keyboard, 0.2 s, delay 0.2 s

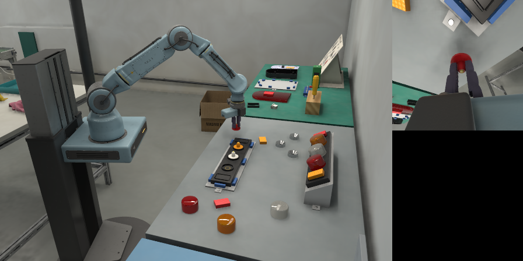R 165 661 1461, 1 100 0, -87 1 -50, 14. Base. Camera 719, -2 42 91, 100 4 0

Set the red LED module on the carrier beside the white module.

> a10 r5 s46 x4
